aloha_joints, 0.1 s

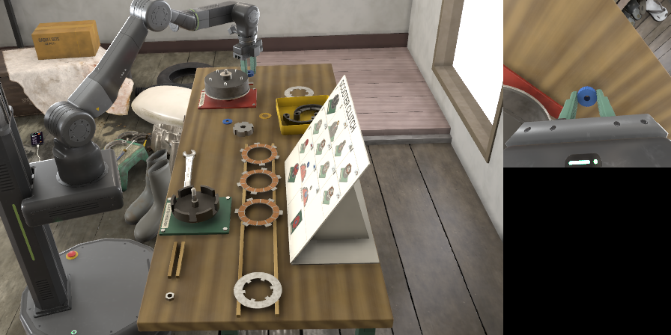R joints -28 61 35 0 84 -92, 712 280 38, 0 0 -100, 86 51 0, 35. Torso joints 362. Base. Camera 230 -1572 929, 20 80 -57, 96 -28 -4
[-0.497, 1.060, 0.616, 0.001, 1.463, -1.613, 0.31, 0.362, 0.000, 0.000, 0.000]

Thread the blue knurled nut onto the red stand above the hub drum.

[-0.491, 0.985, 0.642, 0.001, 1.513, -1.847, 0.22, 0.362, 0.000, 0.000, 0.000]
